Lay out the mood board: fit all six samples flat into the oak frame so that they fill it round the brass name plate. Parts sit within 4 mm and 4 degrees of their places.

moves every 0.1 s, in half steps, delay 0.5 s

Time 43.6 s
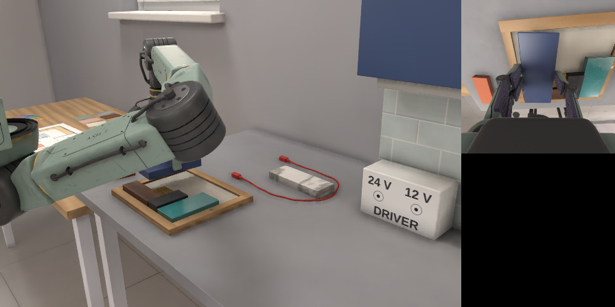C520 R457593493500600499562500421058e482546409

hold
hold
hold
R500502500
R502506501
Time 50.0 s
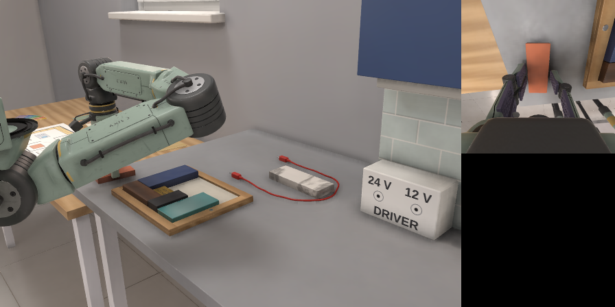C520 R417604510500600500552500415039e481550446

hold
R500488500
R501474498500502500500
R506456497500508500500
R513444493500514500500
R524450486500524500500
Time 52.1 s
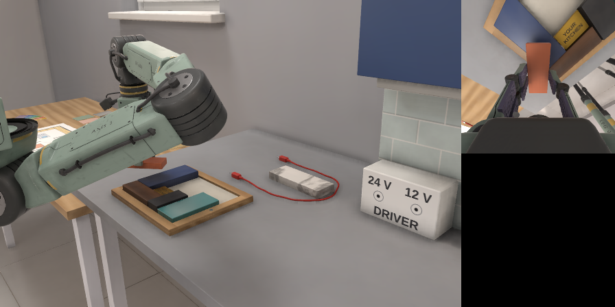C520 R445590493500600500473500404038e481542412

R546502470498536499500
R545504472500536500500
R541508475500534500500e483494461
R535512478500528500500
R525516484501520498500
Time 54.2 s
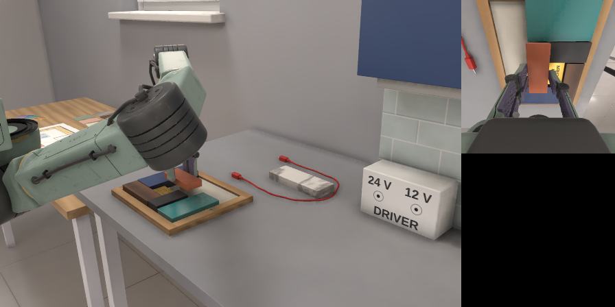C520 R466595479500600500423500436038e475543390

R500520500
R498514499
R498508499
R498504499
R500504500
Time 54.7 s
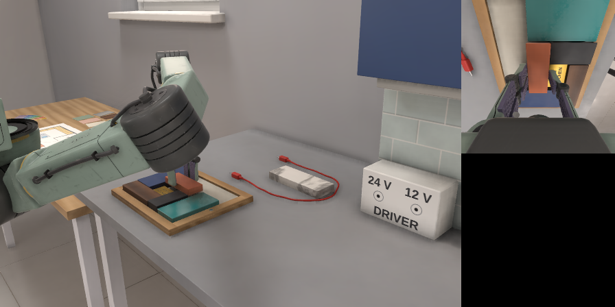C520 R467599479500600499423499436038e475544390

hold
hold
R500502500500500500510
R500502500500500500508
hold
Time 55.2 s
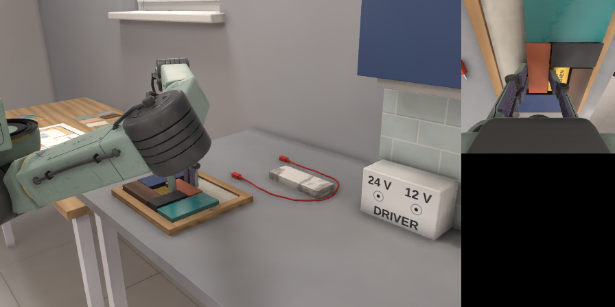C520 R466602479500600499423499436038e476545390

hold
R500498500
R500490500
R503476499
R517458502
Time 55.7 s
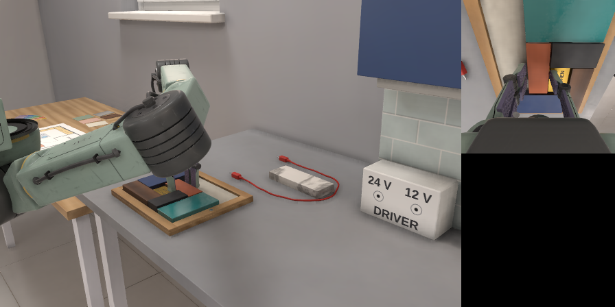C520 R466602479500600499423499436047e476545390

R538450505500500500528
R568460509
R593476514500502500500
R605492516
R610498516
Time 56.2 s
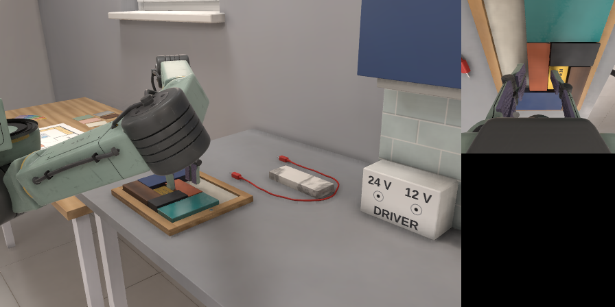C520 R469596480500600500423500436047e475544390

R610500514
R610502514
R608502515501502498500
R610502516
R608502515500502496500
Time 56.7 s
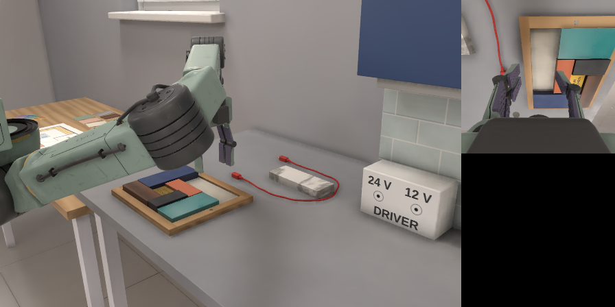C520 R491591483499600499422499437074e478545395

R608506515
R597514514
R580522512
R553524508
R525522504
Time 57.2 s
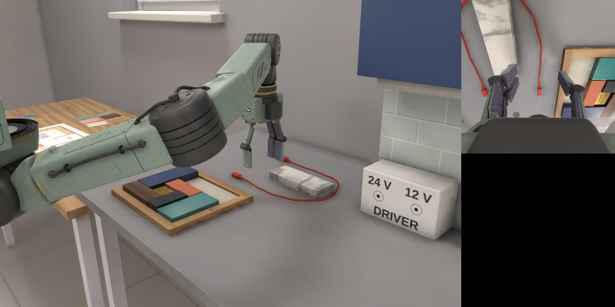C520 R519591487499600500422499438075e482548407

R508514502
R502506501
hold
hold
hold
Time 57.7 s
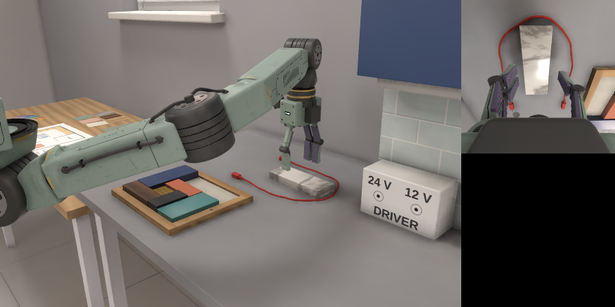C520 R536596489499600500421499438075e485552418

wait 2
R500512500502502501500
R500524500
R500530500
R499528502
R500520500
R500512500
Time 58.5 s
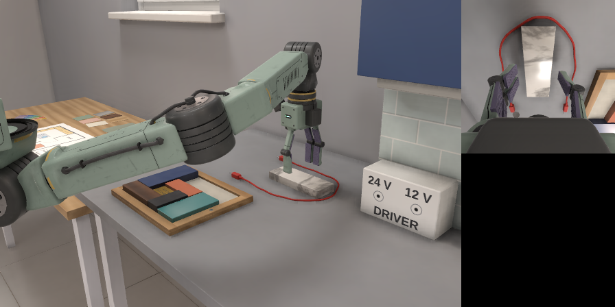C520 R536597490500600500421500438075e485553417

hold
hold
R500500500500500500491
hold
hold
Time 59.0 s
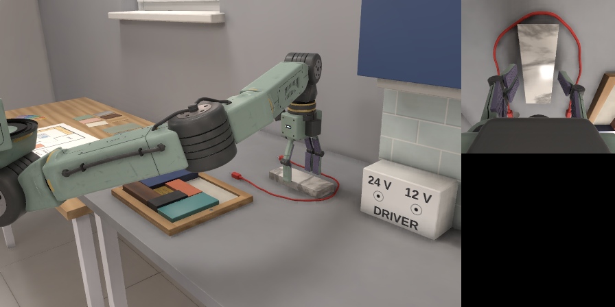C520 R536603490500600500421500439075e485556416

hold
R500500500500500500482
hold
hold
hold
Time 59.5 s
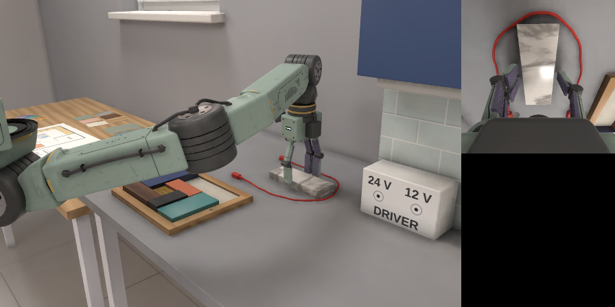C520 R536604490500600500421500439066e485556416

hold
hold
hold
hold
R500490500
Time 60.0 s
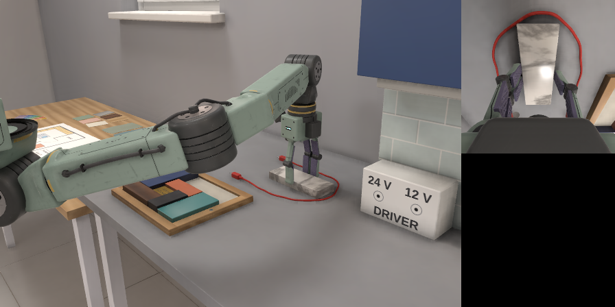C520 R536604490500600500421500439059e485556416

R498476499
R491450500
R479434497
R447436492500498500500
R417456485
R400476482
R396490482
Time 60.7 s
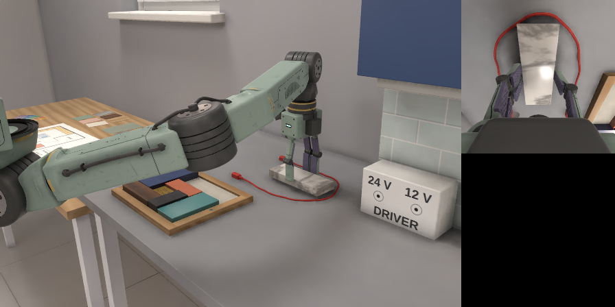C520 R535598490500600501421500439059e485554416

R395496484499498502500
R393496483
R393498483
R396500482501498503500
R406506485
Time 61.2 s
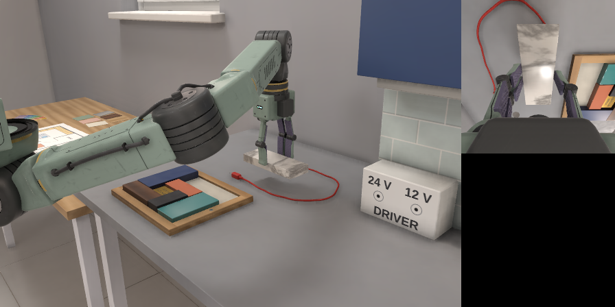C520 R515590486501600500421501438059e481547404

R421512487
R447518492
R475516496
R491510500
hold
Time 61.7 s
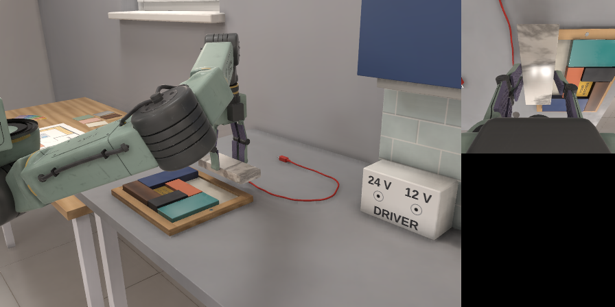C520 R489591482501600501422501437059e477545393

R500498500500498500500
hold
hold
hold
R500496500
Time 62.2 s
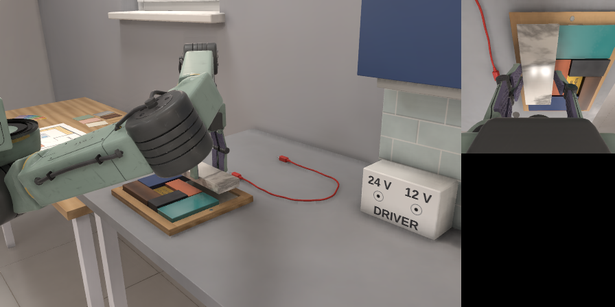C520 R481594480500600501422500437059e476546391

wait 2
R500500500
R500502500500502500500
R500504500
R500506500
R500512500
R500516500
R498516499
R498514499
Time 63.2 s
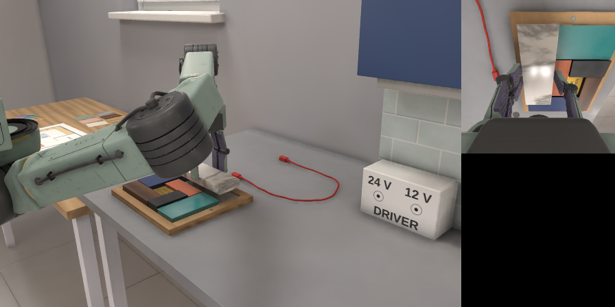C520 R482595480500600501422500437059e476546391

R500510500
hold
R500500500
hold
hold
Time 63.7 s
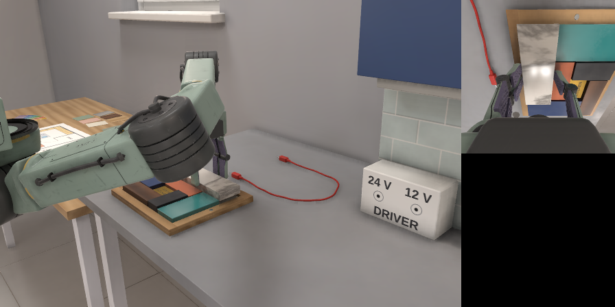C520 R481599480499600501422500437059e477548390

R500498500
hold
hold
R500500500498500499510
R500500500498500499508
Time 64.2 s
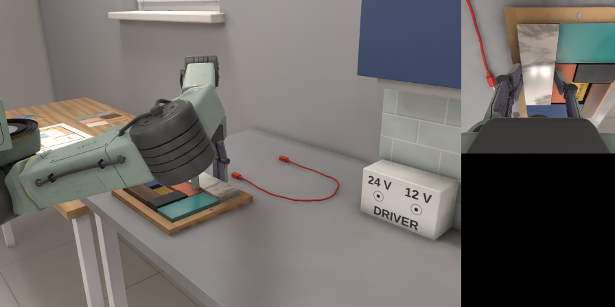C520 R481601480499600501422500437059e477549390

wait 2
R500498500
R500488500
R500472500502500501540
R500444500500500500540e488470500
R498420499500500500540
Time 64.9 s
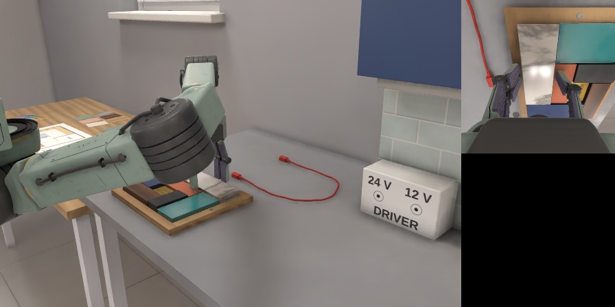C520 R482601480500600500423500437067e477548391

R494400499500500500540
R483398498500500500540
R461418492
R442450489
R445476488
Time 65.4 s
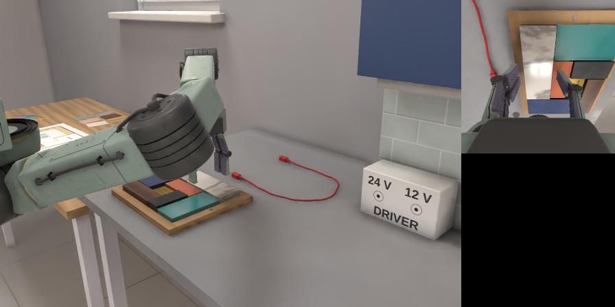C520 R482592480500600500422500437076e475543391

R463494493
R481502497
hold
hold
R500500500
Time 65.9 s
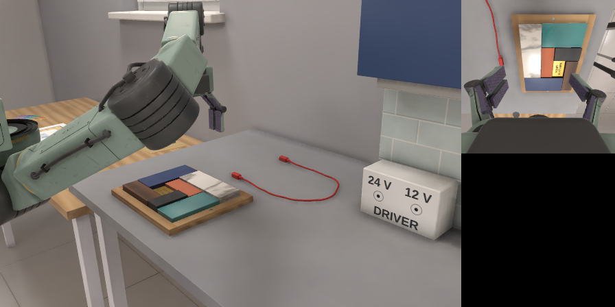C520 R472572479500600500423500437118e471534391

hold
hold
hold
hold
hold
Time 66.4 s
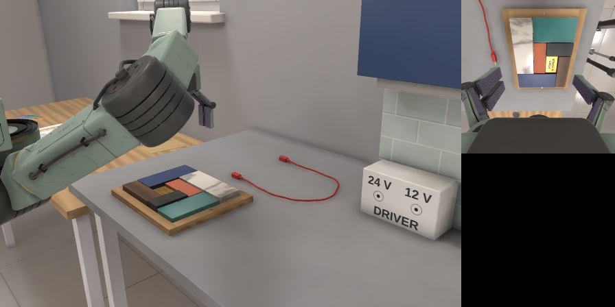C520 R469572478500600500422500437120e470534390

hold
hold
hold
hold
hold
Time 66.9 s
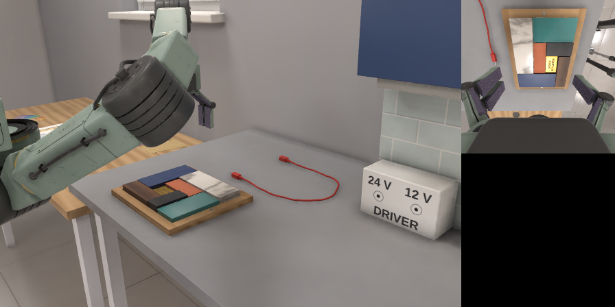C520 R469572478500600500422500437120e470534390

done
